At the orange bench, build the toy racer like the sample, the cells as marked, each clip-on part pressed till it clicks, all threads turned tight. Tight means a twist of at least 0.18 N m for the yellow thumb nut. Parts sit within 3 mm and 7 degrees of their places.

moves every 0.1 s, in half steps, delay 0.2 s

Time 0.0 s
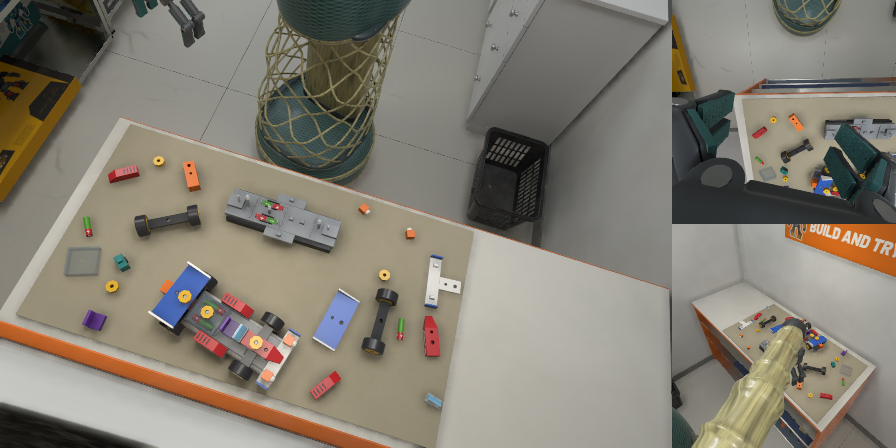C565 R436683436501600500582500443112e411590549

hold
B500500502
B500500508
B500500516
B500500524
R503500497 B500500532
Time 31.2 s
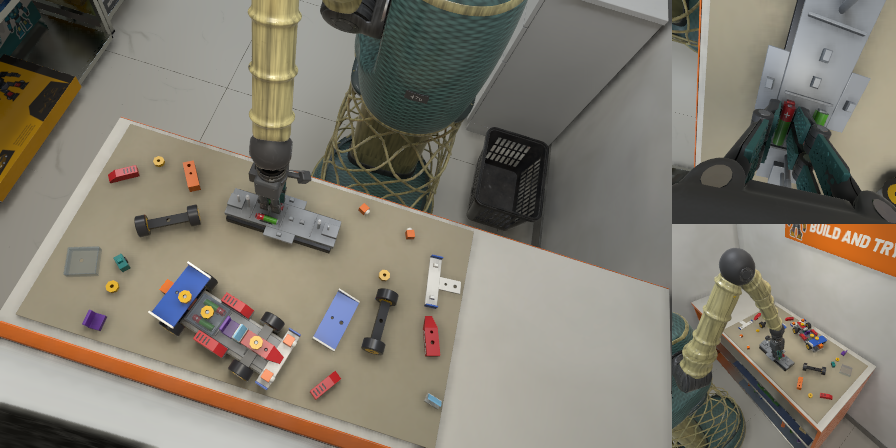C565 R489755375500600499470499404020e495589427

R500474500
R501478502
Re491498511
hold
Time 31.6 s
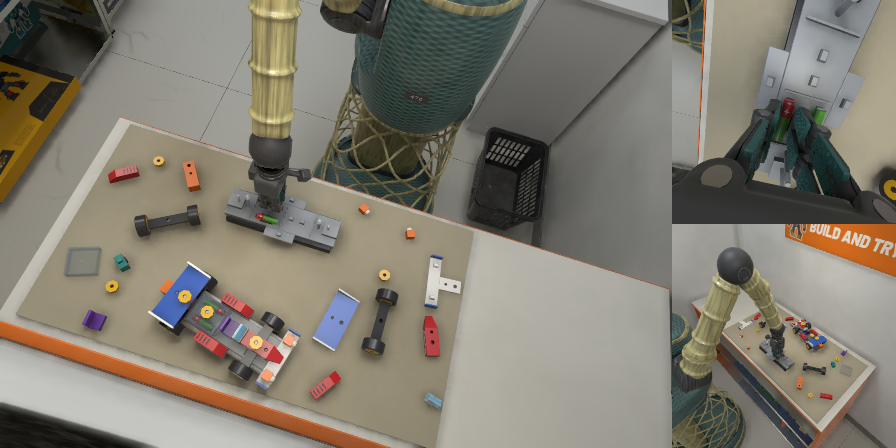C565 R488752375500600499470499404020e495588430

R499502498
hold
R502498499500500500480
hold
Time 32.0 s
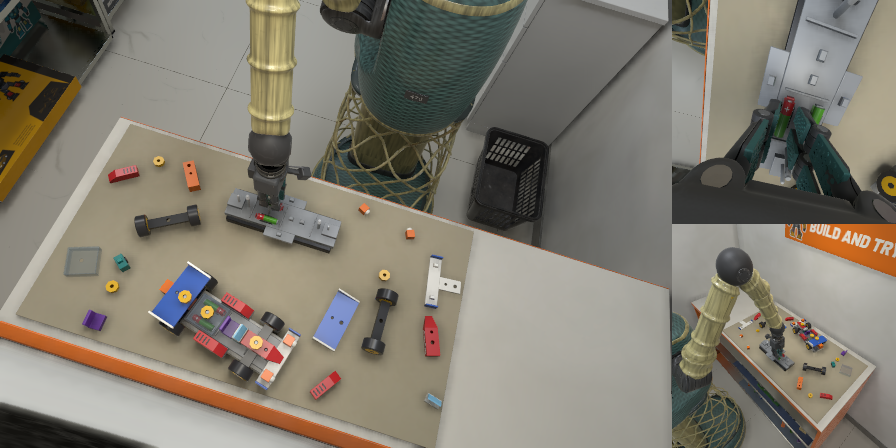C565 R488751375500600499470499404020e494588431

R500500500
hold
R500504500
R500508500
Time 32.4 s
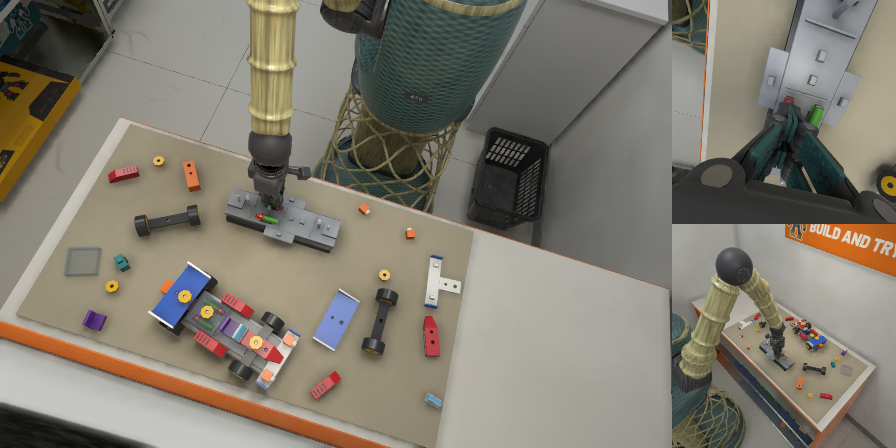C565 R488751375500600499470499405000e494587432

R500512500
R501512502
R499510502
R496512501
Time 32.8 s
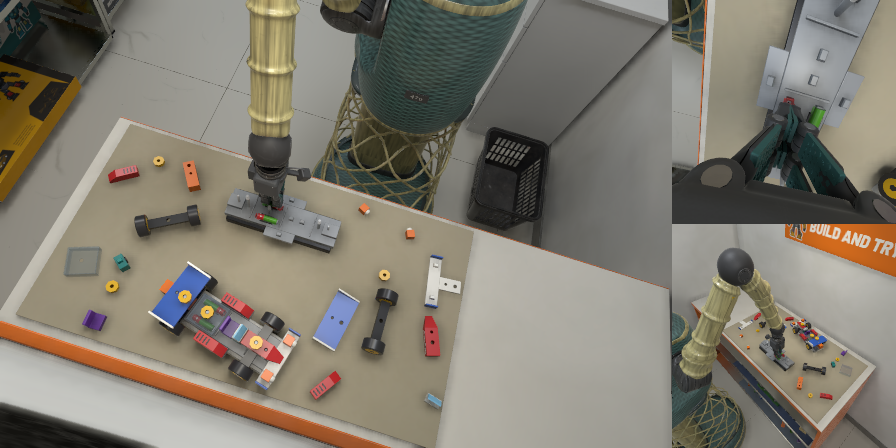C565 R488753375500600499470499405000e494588430

R496512501
hold
hold
R499492502
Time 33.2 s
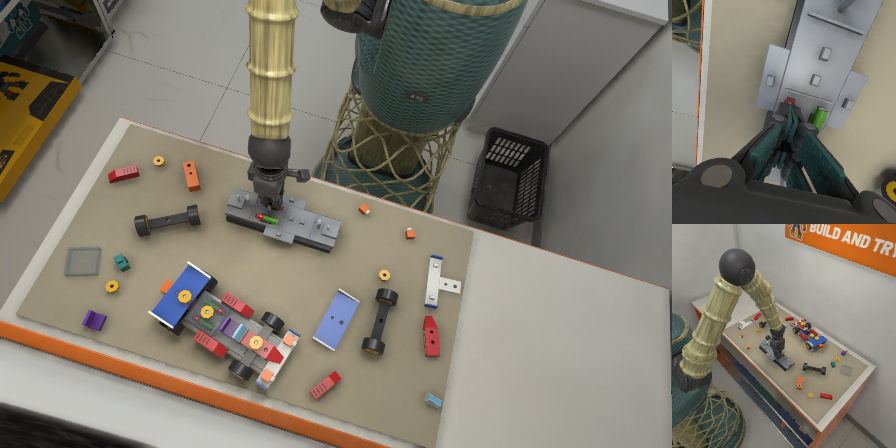C565 R488754375500600499470499404000e493589429

R498474501
R501448496500496500500
R504436491500492500500
R511450472500488500500
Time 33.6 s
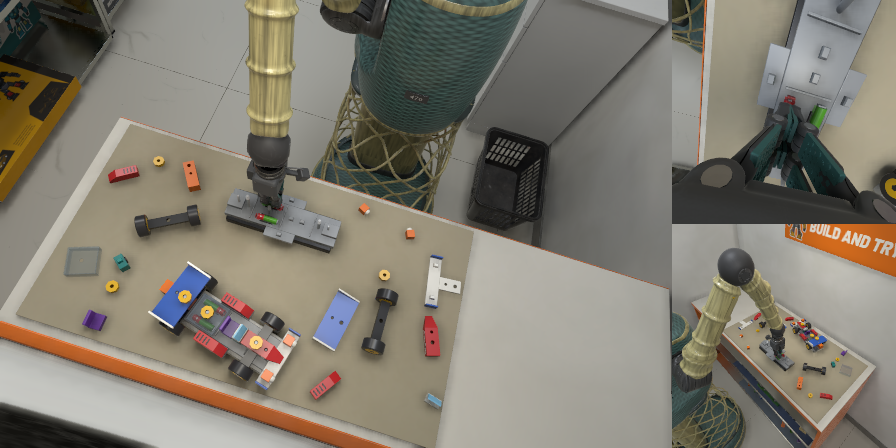C565 R488753375500600499470499404000e494588431

R517472448502484499500
R523490423502480499500e493518467
R529498409500478500540e491526453
R533500406500478500540e495530443
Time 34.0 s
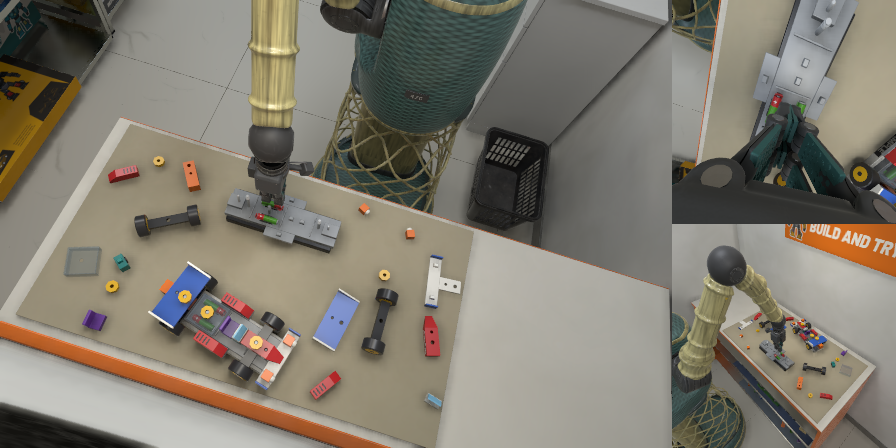C565 R489742371500600499478499403000e494585437

R534500404498476501540e497530443
R534500402498476501540e497532443
R532500404498476501516
R532502404498476501500
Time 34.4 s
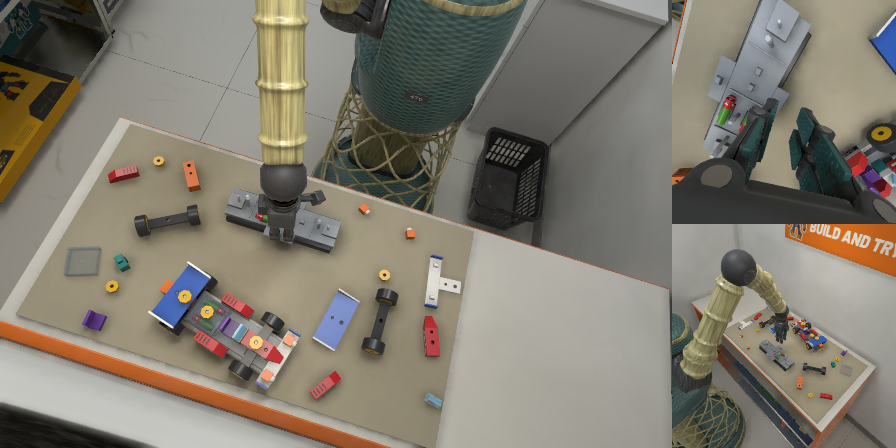C565 R497741349500600500497500400040e494591425

R532500404499476498500
R532500404499476498500e494542446
R532500404498476501500e497544445
R532502404498476501500
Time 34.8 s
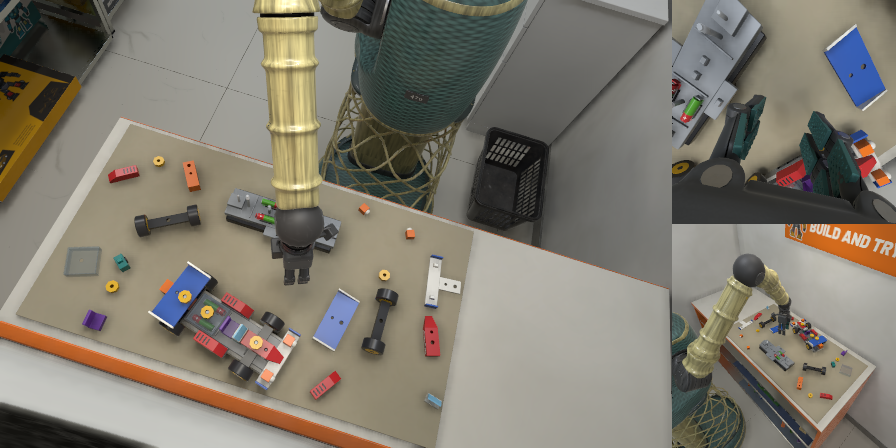C565 R504741327500600500515500401055e494599412

R532500404498476501500
R532500404498476501500
R532502404498476501500
R533506406498476501500e509560442
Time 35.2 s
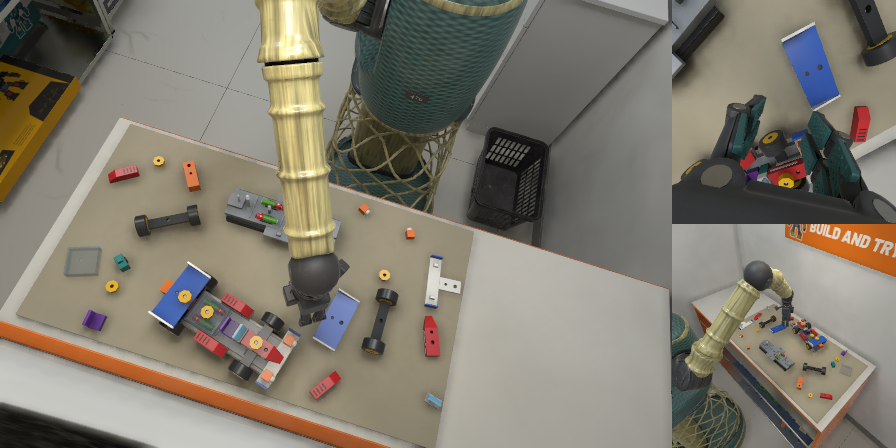C565 R511741306500600500533500406055e495610399

R531510407498476501500
R528518412498478499500
R528524420499480498500
R521524440498484501500
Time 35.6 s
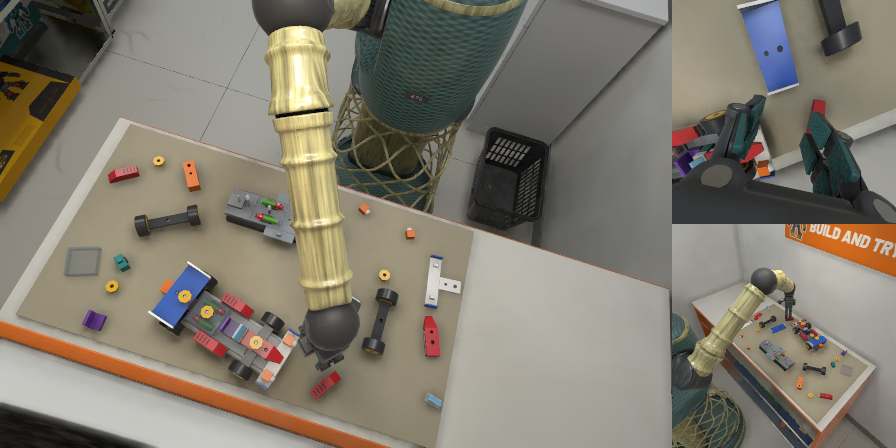C565 R518742284499600500550500414055e498623386

R513518463498490501500
R505506486
R501500498
hold
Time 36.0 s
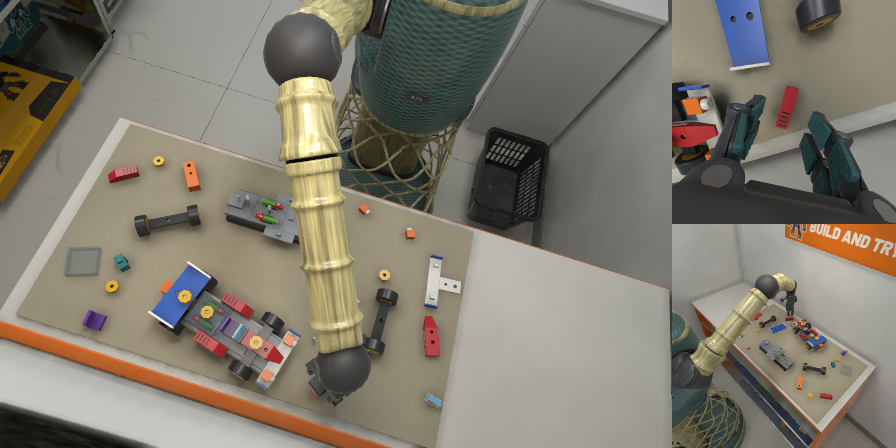C565 R522747271500600500560500420055e502635376

hold
R500512500500500500485
R500524500
R501540498
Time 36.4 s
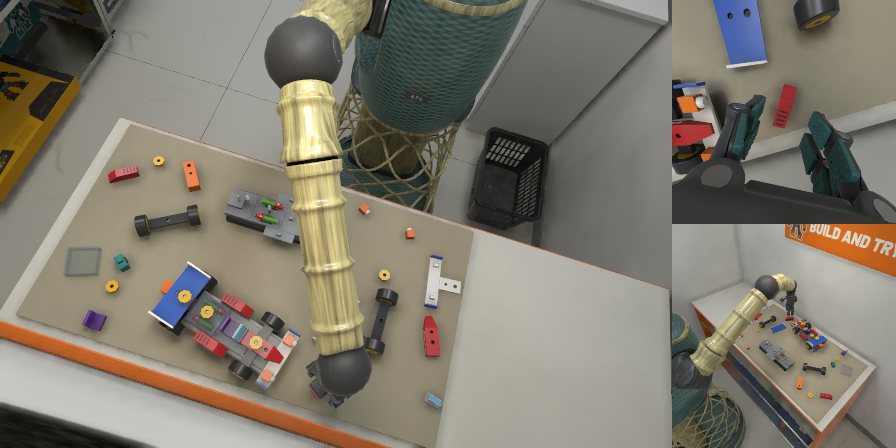C565 R523747270500600500561500421055e502636376

R501552498e498528486
R500550500e499526488
R500536500498500501500e500518492
R501524502e500512494
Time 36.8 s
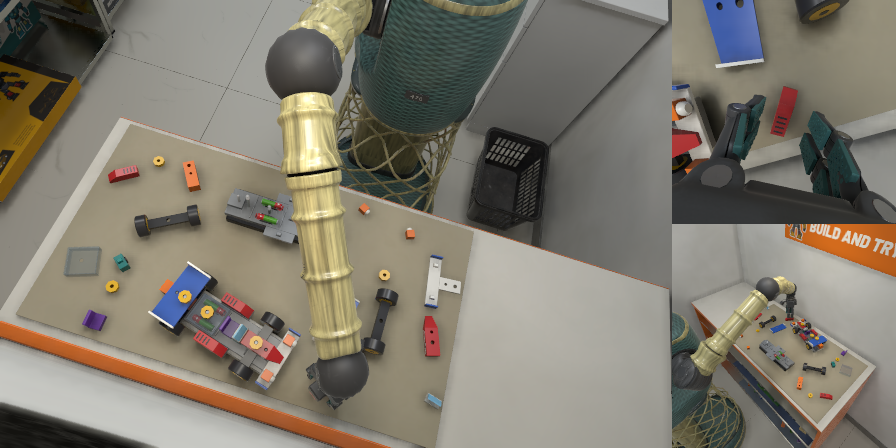C565 R523755270500600500561500421051e502640374

R500516500e501508496
R500508500e499504496
Re499502498
hold
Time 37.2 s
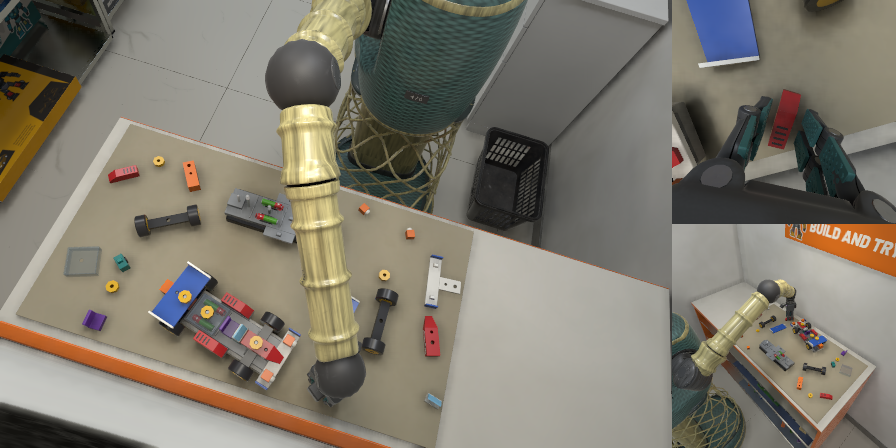C565 R523762270500600499561499421040e502643372

R502500501500500500460
hold
R500500500
hold
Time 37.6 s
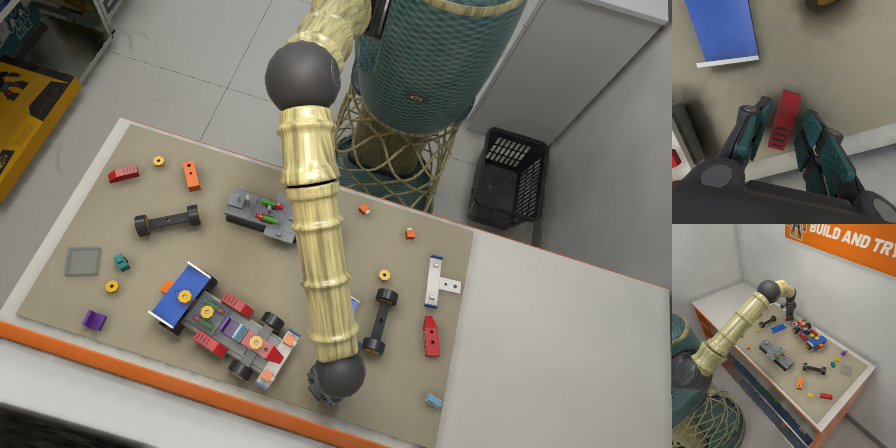C565 R523762270500600499561499421038e502644372

hold
hold
R500482500
R501464502500504500500
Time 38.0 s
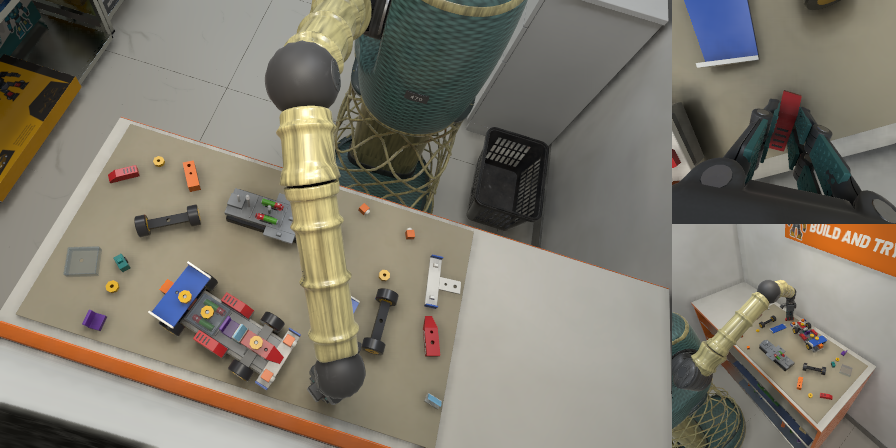C565 R523762270500600499561499421021e502644372

R500444506500510500500
R497432511501516502500
R493434521500518500500e497452528
R489444530502518499500e488454532
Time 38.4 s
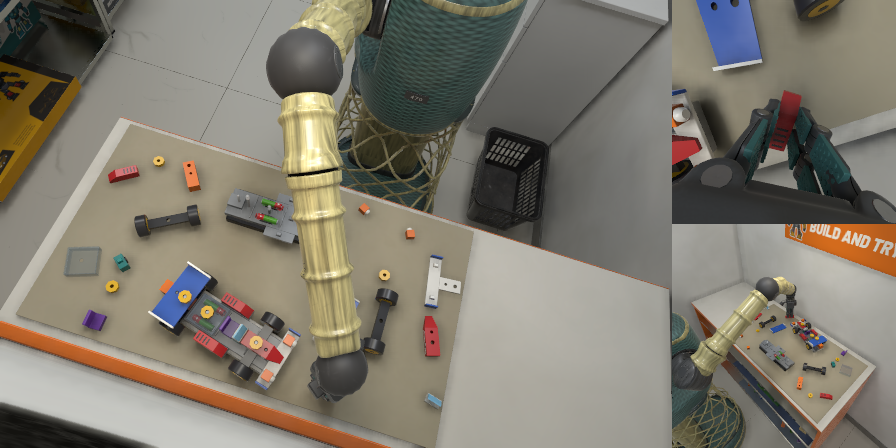C565 R523753271500600499557499418021e503639374

R484456540502516499500e489452534
R484468548500516500500e490450538
R483478560500518500500e488448540
R478486570502520499500e487450543
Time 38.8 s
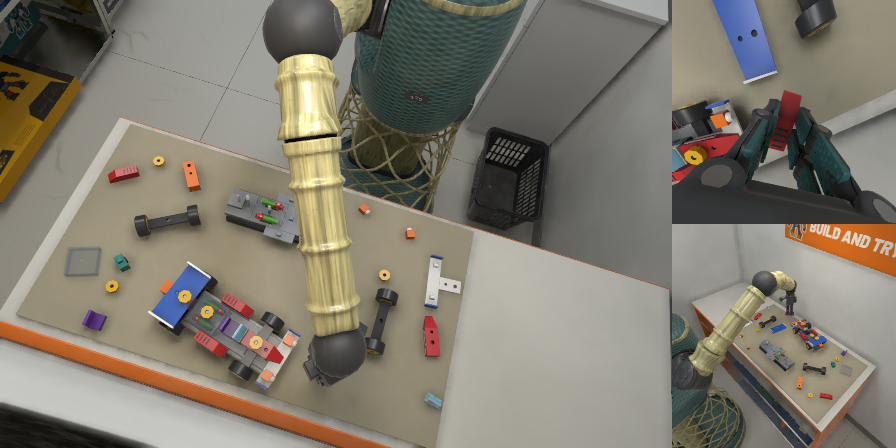C565 R520742278500600499545500411021e502628381

R471494583502522499500e486446549
R467500592502526499500e486444556
R466498598502528499500e488444557
R467498600502528499500e491448558
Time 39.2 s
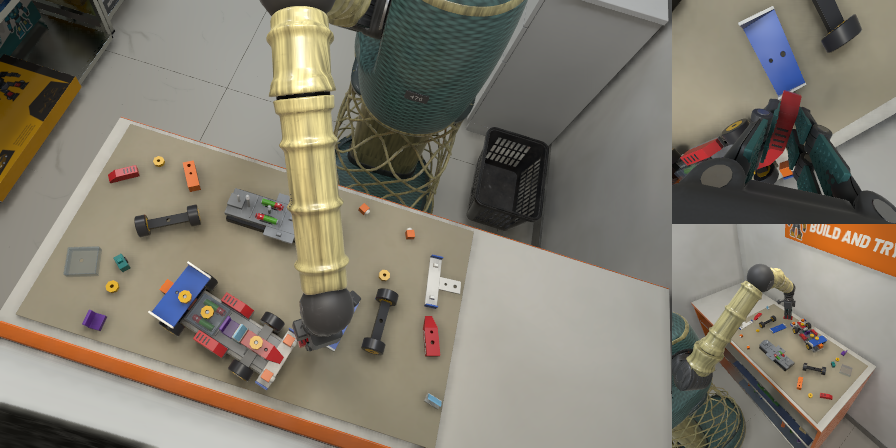C565 R515740292500600499532499405021e499616392

R466498598502526501500e493452558
R466500598502528501500e495454559
R466500598502528499500
R466502598502528499500
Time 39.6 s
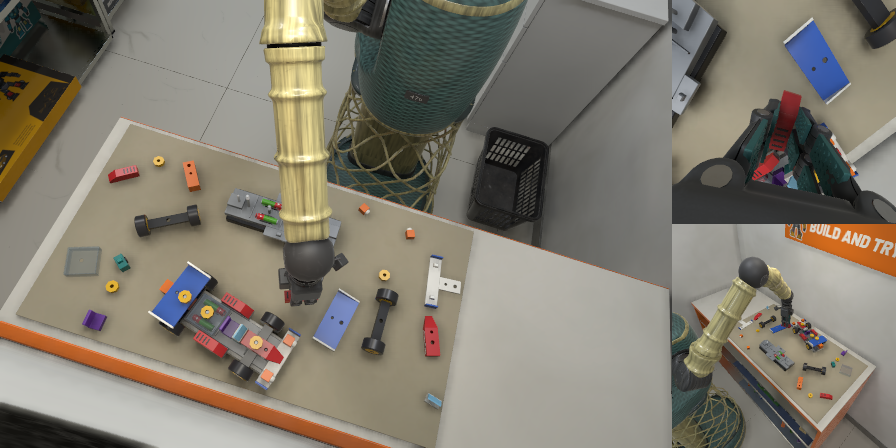C565 R507740314500600500512500401021e496604405

R466508598502528501500
R468514596502526501500e502470545
R469522591500526500500e497478536
R471528583500524500500e500484525
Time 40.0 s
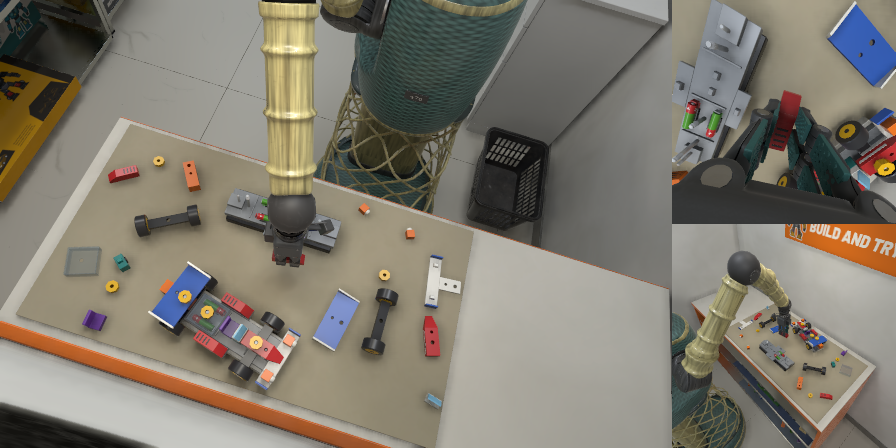C565 R499741339500600500487500401021e497595417

R479524560502518501500e501492512
R489518536502510501500e501498504
R496510516e502500501
R499502504e502500499
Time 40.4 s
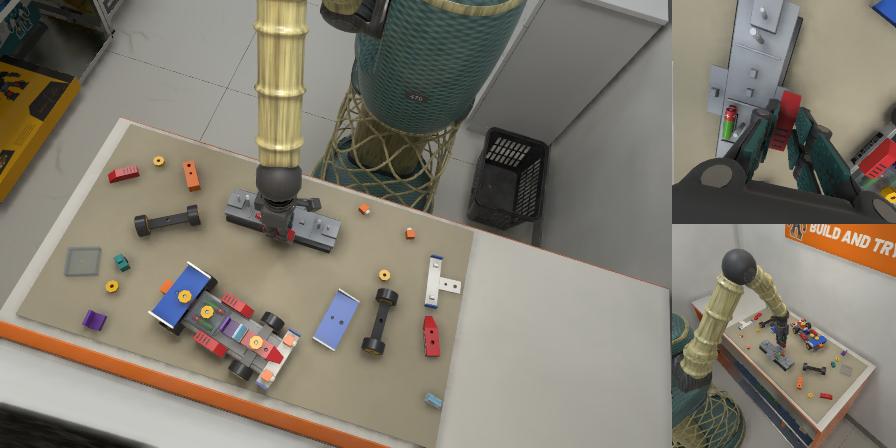C565 R493746354500600500472500404021e496591424

Re502498499
hold
R502500499
R504504499
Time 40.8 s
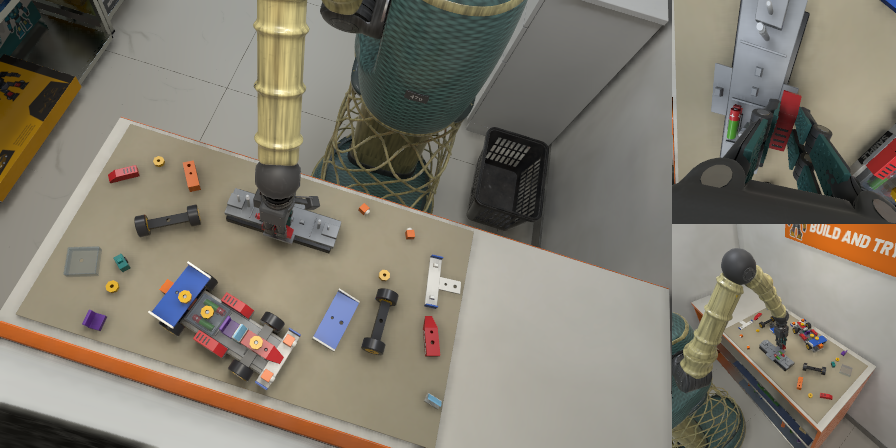C565 R493747356500600501471500404021e496591424

R506508498
R504510499
R502510499
R501508502
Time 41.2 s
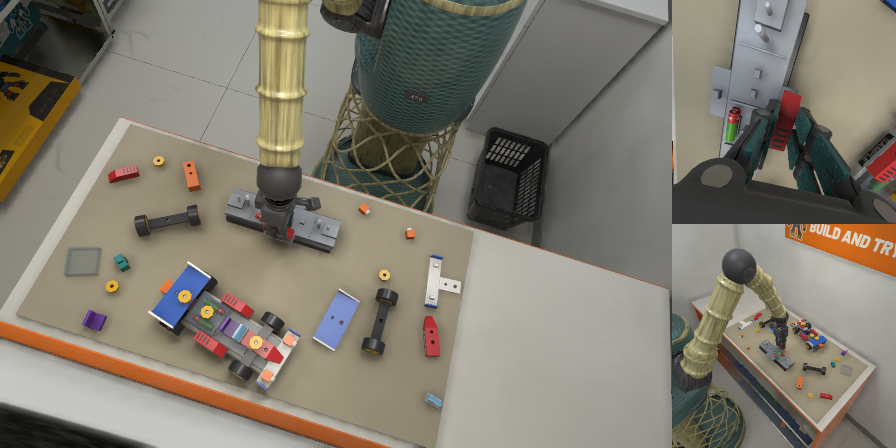C565 R494748355500600501471500404021e497591423

R501508502
R500510500
R502510499
R502508499
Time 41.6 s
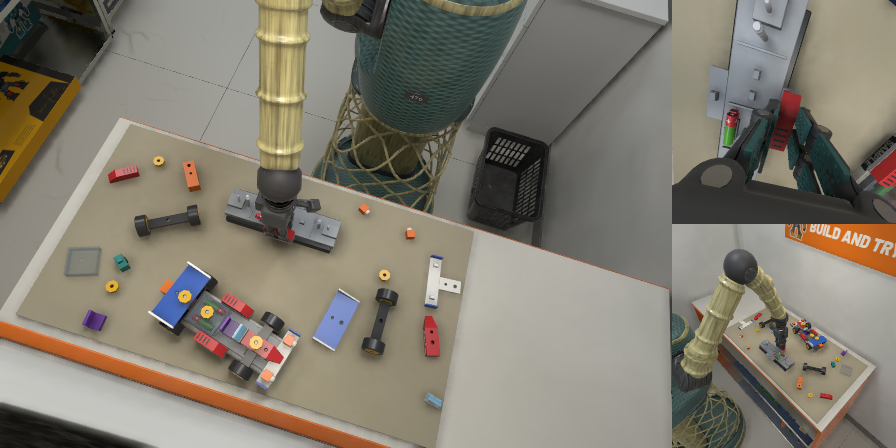C565 R494750356500600501471500404021e497592421

R500508500
R500508500
R502510499
R502508499
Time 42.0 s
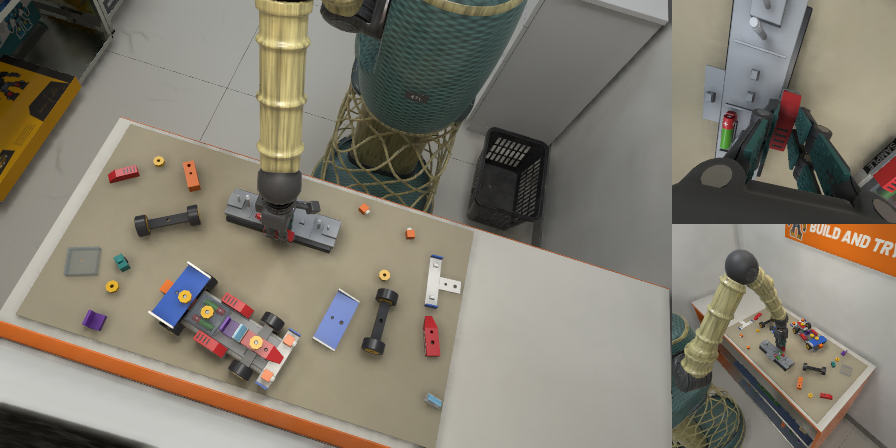C565 R493752355499600501471500404021e497593420

R502506499
R502508501
R502510501
R502508499500500500500
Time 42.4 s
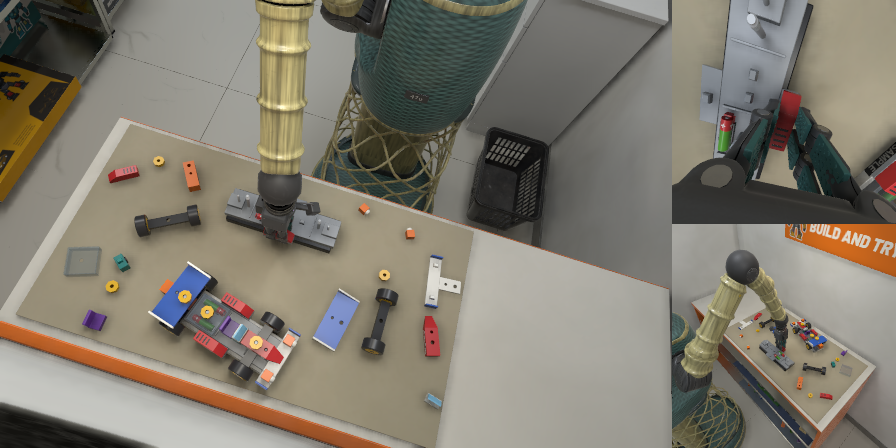C565 R493754355499600500471500404021e497594418

hold
hold
R502506499
R502502499500500500510
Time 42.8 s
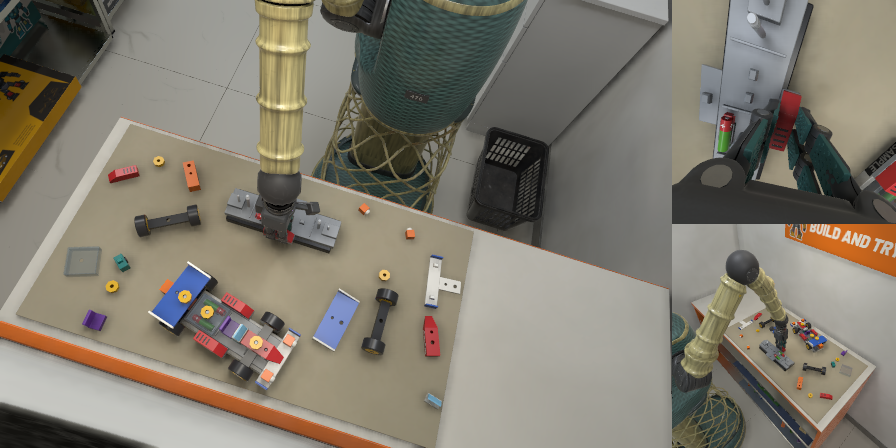C565 R493754356499600500471500404021e497594418

R502502499500500500508
hold
hold
hold
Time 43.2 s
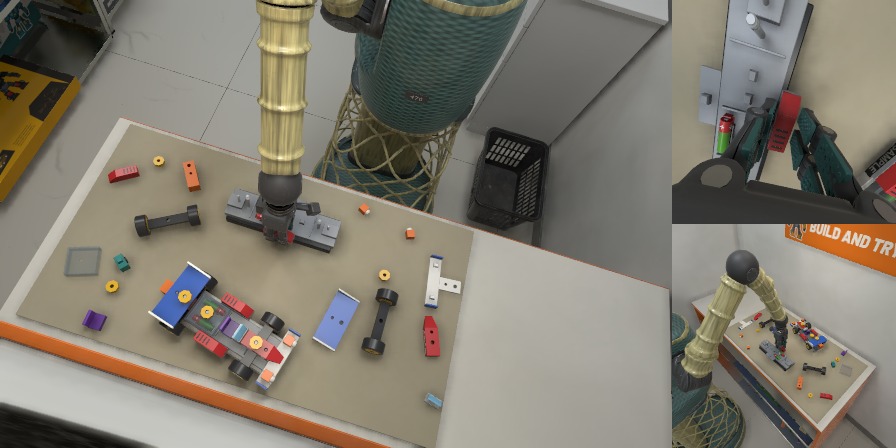C565 R494754355499600500471500404030e498594418

hold
hold
R500484500
R500466500500498500500
R495448503500494500500
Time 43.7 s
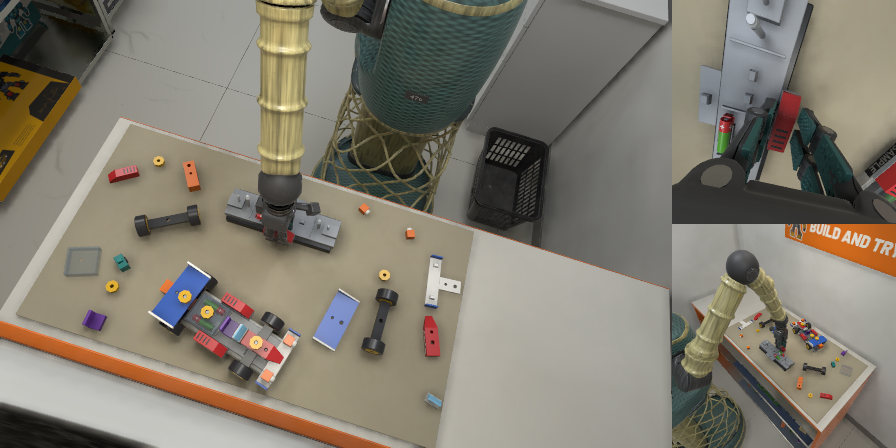C565 R494754355499600500471500404030e497594418

R487438506500492500500e482474557
R474442511500490500500e472478557
R461454517502490499526e467486553
R448472522502490499500e459494546
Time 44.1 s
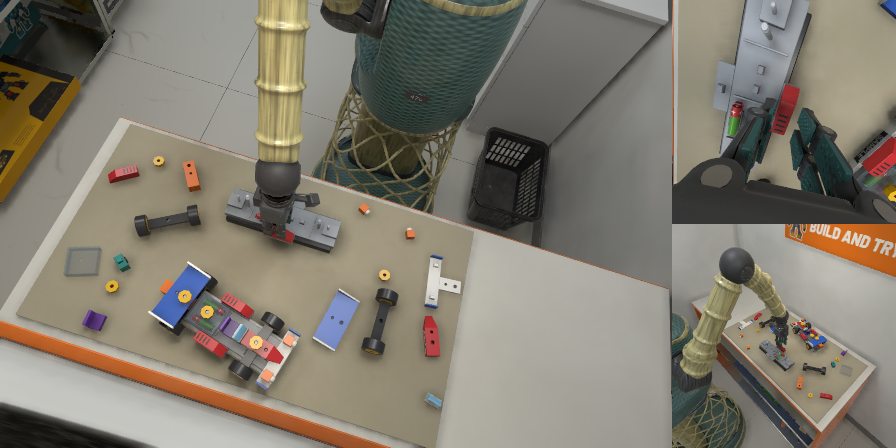C565 R492744356499600500474500403030e496589427

R435486526500488500500e449500543
R422494532500486500500e443504542
R410498537500484500500e437510544
R407500538500484500500e434512549
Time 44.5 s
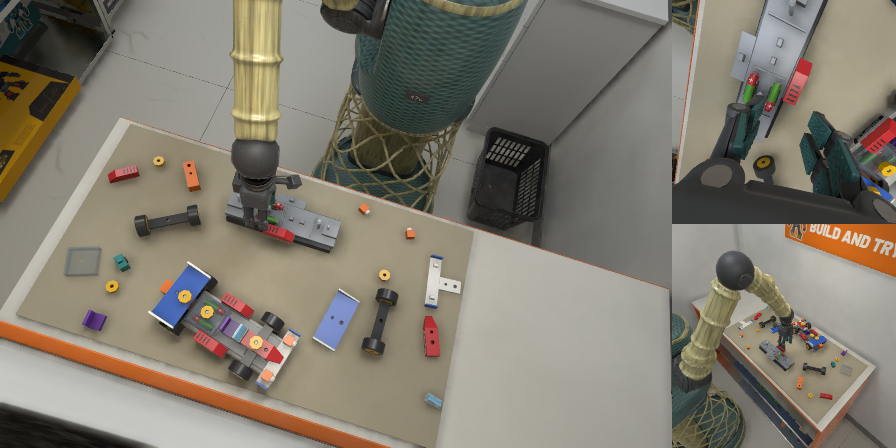C565 R481737361500600500483500401056e487587438

R409500537501484502500e436514548
R409500537501484502500e441516549
R407498538501484502500e443518551
R407498538501484502500e444522553
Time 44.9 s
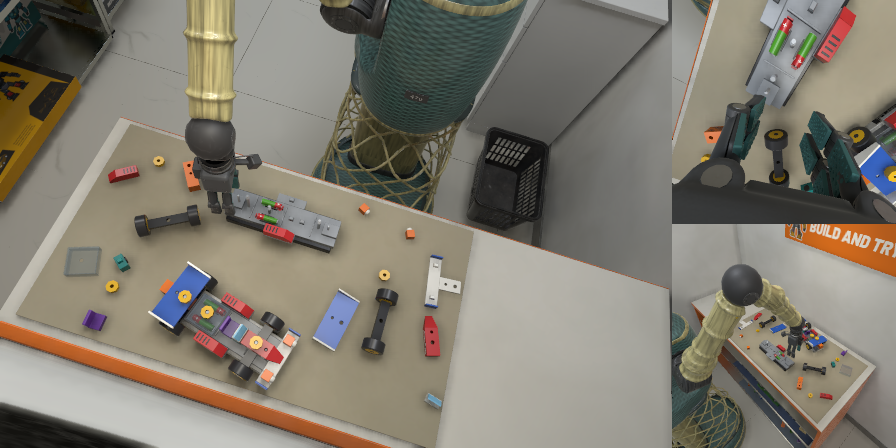C565 R463736368500600500494500400056e471590449

R407500538501484502500e446524552
R407502538501486502500
R407504538502484499500
R407506538502484499500e447532548
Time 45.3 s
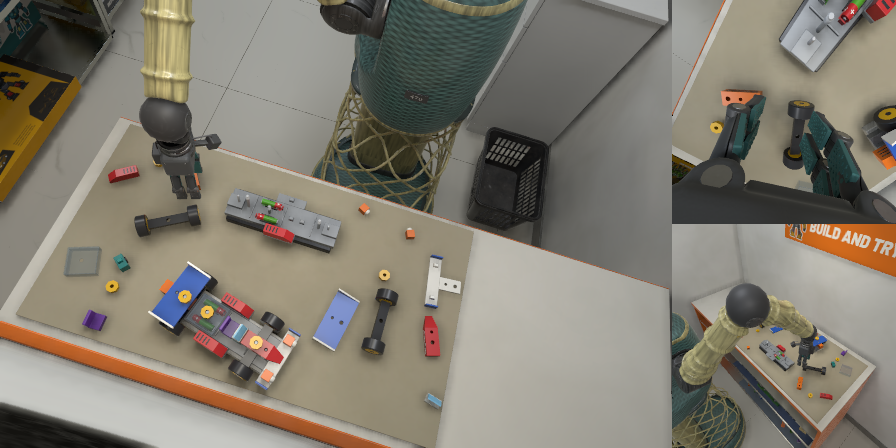C565 R442736376500600500506500400056e458595462

R407512538501484502500e448536545
R409520537501484502500e453538540
R410524537501484502500e454540535
R414530534501484502500e459538524
